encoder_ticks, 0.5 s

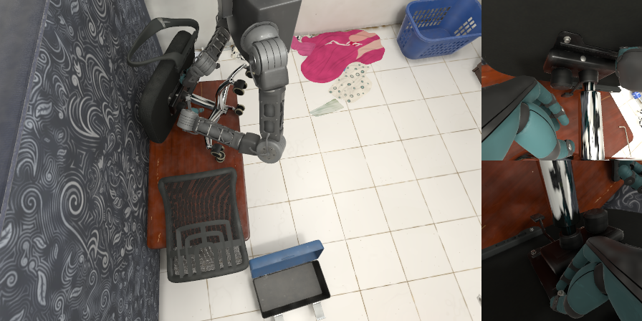R joints -9 11 -55 119 -41 -102 -35, 299 -110 688, 28 -85 -45, 50 52 -69, 2, tips 15 35 124, 16 60 126, 6 44 74, -10 40 66. L joints 2 41 -35 115 64 -73 33, 287 94 667, -69 -38 -62, -73 42 55, 22, tips 15 -29 124, 21 -66 126, 4 -66 125, -12 -66 122. Torso joints 244. Base. Camera 322 794 1839, -12 -32 -94, -95 32 1
1950,2177,1421,3403,1578,890,1645,2,15,35,124,16,60,126,6,44,74,-10,40,66,2072,2513,1645,3355,2777,1215,2420,22,15,-29,124,21,-66,126,4,-66,125,-12,-66,122,244,0,0,2048

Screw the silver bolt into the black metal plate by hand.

1914,2234,1425,3461,1580,984,1720,0,16,43,122,17,50,123,6,43,74,-10,40,66,2073,2511,1644,3355,2775,1215,2421,22,15,-28,124,21,-66,126,4,-66,124,-12,-66,122,244,0,0,2048
